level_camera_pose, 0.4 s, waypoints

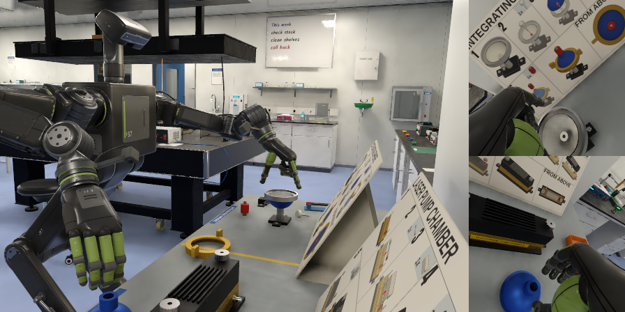R -201 281 559, 1 100 0, 63 0 -78, 41, tips 15 19 124, 21 75 125, 4 75 125, -12 76 122, -28 78 109. L 147 256 1104, -1 100 1, -89 -1 45, 71, tips 15 12 123, 15 -105 124, 6 -44 74, -10 -40 68, -21 -39 61. Base. Camera 379, 0 16 99, 100 -2 0
R450570390501600500563500422041t500500500i500500500m500500500r500500500l500500500 L537564526499600501411499545071t500500500i500500500m500500500r500500500l500500500 B500500500

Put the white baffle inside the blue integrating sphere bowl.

R450570390501600500563499422041l501500500 L546564531499600500422499563041t500480494i499523489r500500498l500500499
